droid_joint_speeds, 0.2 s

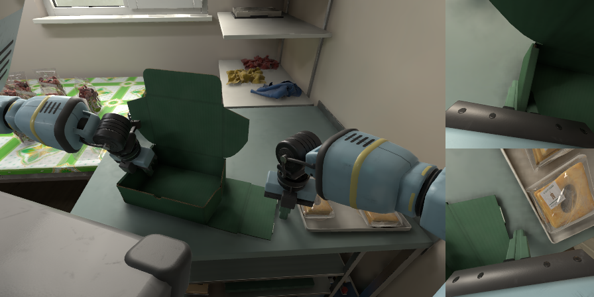R joints 131 48 -115 104 -85 75 -127, 506 -265 12, 1 -1 -100, 0 -100 1, 0. L joints 125 38 -106 112 -110 72 -102, 533 161 21, 36 1 -93, 0 -100 -1, 9. Torso joints 401. Base. Camera 115 -225 503, 76 24 -61, 30 -95 -1

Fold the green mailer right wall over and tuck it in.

[0.01, -0.04, 0.03, 0.07, 0.01, 0.02, 0.15, 1.00, 0.00, -0.01, 0.00, 0.00, 0.00, 0.01, 0.01, 1.00, 0.000, 0.000, 0.000, 0.00]
